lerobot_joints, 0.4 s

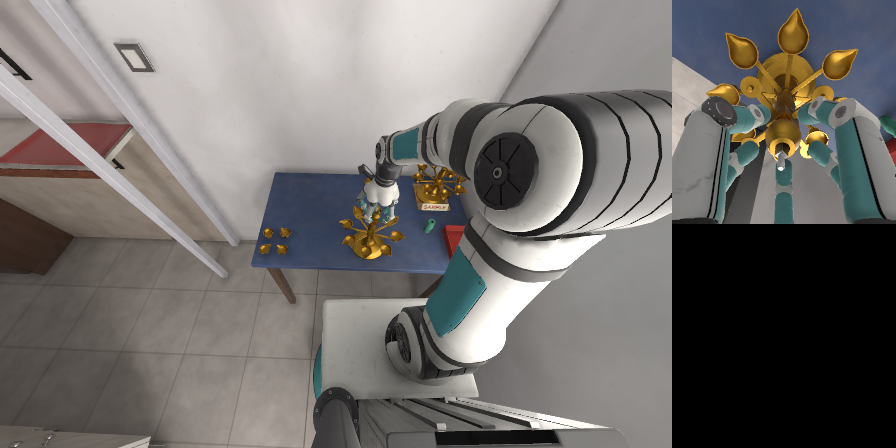R joints -5 7 125 2 49 113, 464 44 232, -1 2 -100, -33 -94 -2, 52, tips 0 -34 147, 33 -11 147, 20 28 147, -20 27 147, -33 -11 148. Torso joints 692. Base. Camera 12 186 846, 55 -1 -84, -1 -100 0
{"j1.pos": -5.3, "j2.pos": 6.8, "j3.pos": 125.1, "j4.pos": 1.9, "j5.pos": 48.6, "j6.pos": 113.5, "grip.pos": 33, "thumb_x.pos": 0.0, "thumb_y.pos": -34.1, "thumb_z.pos": 147.2, "index_x.pos": 32.8, "index_y.pos": -10.5, "index_z.pos": 147.3, "middle_x.pos": 19.7, "middle_y.pos": 27.5, "middle_z.pos": 147.3, "ring_x.pos": -19.8, "ring_y.pos": 27.3, "ring_z.pos": 146.9, "little_x.pos": -33.3, "little_y.pos": -10.7, "little_z.pos": 147.7, "t1.pos": 692.1, "forward.pos": 0.0, "left.pos": 0.0, "turn_left.pos": 0.0}

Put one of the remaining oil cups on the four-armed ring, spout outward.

{"j1.pos": -5.3, "j2.pos": 6.8, "j3.pos": 125.1, "j4.pos": 1.9, "j5.pos": 48.6, "j6.pos": 113.5, "grip.pos": 100, "thumb_x.pos": 0.0, "thumb_y.pos": -89.5, "thumb_z.pos": 147.1, "index_x.pos": 105.2, "index_y.pos": -34.4, "index_z.pos": 135.5, "middle_x.pos": 51.7, "middle_y.pos": 71.0, "middle_z.pos": 147.2, "ring_x.pos": -52.6, "ring_y.pos": 72.8, "ring_z.pos": 147.1, "little_x.pos": -105.3, "little_y.pos": -34.2, "little_z.pos": 135.4, "t1.pos": 692.1, "forward.pos": 0.0, "left.pos": -0.1, "turn_left.pos": 0.0}
